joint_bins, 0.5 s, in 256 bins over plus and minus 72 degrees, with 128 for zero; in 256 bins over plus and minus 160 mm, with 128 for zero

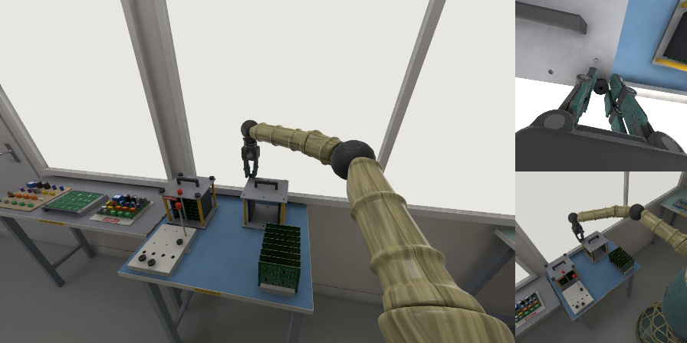R joints 103 26 73 56 106 87 -119, 983 -219 1071, -1 0 -100, 54 84 0, 24. Torso joints 679. Base. Camera 138 -25 1555, 85 -23 -48, -26 -97 0

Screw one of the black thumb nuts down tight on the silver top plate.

138 124 103 128 149 117 192 0 128 128 128 128
